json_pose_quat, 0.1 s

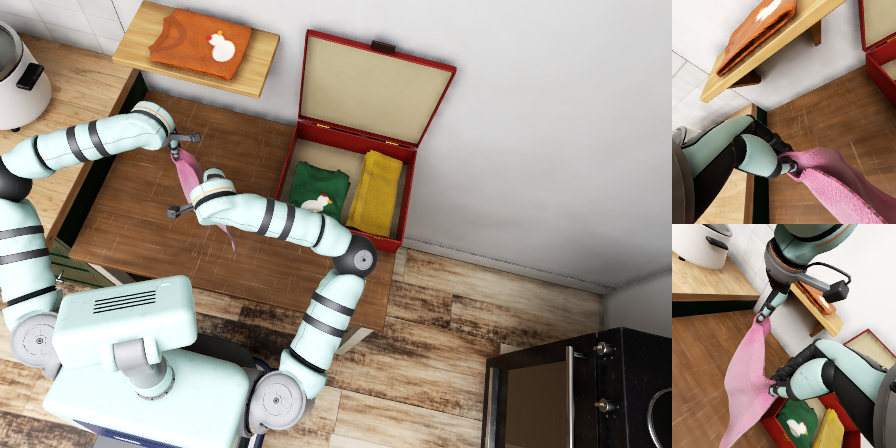R 453 35 1140, -3 11 -99, 96 29 0, 0, tips 12 32 106, 19 43 106, 4 39 104. L 553 165 1104, -16 -13 -98, -86 -47 20, 0, tips 12 -33 105, 18 -42 105, 4 -39 104. Base. Camera 75 -221 2036, 40 -2 -92, 23 -96 12
{"right": {"position": [0.453, 0.035, 1.140], "rotation": [0.044, -0.593, -0.803, -0.034], "gripper": 0.000, "thumb": [0.012, 0.032, 0.106], "index": [0.019, 0.043, 0.106], "middle": [0.004, 0.039, 0.104]}, "left": {"position": [0.553, 0.165, 1.104], "rotation": [0.099, 0.857, -0.505, -0.035], "gripper": 0.000, "thumb": [0.012, -0.033, 0.105], "index": [0.018, -0.042, 0.105], "middle": [0.004, -0.039, 0.104]}, "base": [0.000, 0.000, 0.000]}

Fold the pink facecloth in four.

{"right": {"position": [0.453, 0.035, 1.142], "rotation": [0.038, -0.592, -0.804, -0.031], "thumb": [0.017, 0.067, 0.087], "index": [0.014, 0.019, 0.093], "middle": [0.004, 0.030, 0.099]}, "left": {"position": [0.553, 0.165, 1.102], "rotation": [0.100, 0.856, -0.506, -0.031], "thumb": [0.017, -0.066, 0.087], "index": [0.015, -0.020, 0.094], "middle": [0.004, -0.030, 0.099]}}
